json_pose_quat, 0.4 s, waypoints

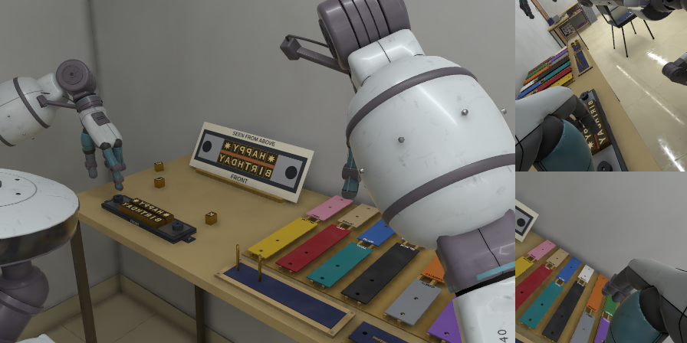R 651 -320 286, 0 0 -100, 100 0 0, 119, tips 21 -14 152, 30 130 154, 6 130 155. L 638 383 85, -1 1 -100, -1 100 1, 58, tips 22 -5 153, 22 -112 155, 8 -54 92. Base. Camera 24 -617 562, 71 59 -38, 64 -77 1
{"right": {"position": [0.651, -0.320, 0.286], "rotation": [0.000, -0.707, -0.707, 0.000], "gripper": 0.119, "thumb": [0.021, -0.014, 0.152], "index": [0.030, 0.130, 0.154], "middle": [0.006, 0.130, 0.155]}, "left": {"position": [0.638, 0.383, 0.085], "rotation": [0.007, 0.004, -1.000, -0.005], "gripper": 0.058, "thumb": [0.022, -0.005, 0.153], "index": [0.022, -0.112, 0.155], "middle": [0.008, -0.054, 0.092]}, "base": [0.000, 0.000, 0.000]}

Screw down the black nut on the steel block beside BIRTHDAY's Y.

{"right": {"position": [0.651, -0.320, 0.287]}, "left": {"position": [0.619, 0.389, 0.090], "rotation": [0.008, 0.363, -0.932, -0.013], "gripper": 0.053, "thumb": [0.022, -0.008, 0.153], "index": [0.022, -0.110, 0.155], "middle": [0.008, -0.054, 0.093]}}
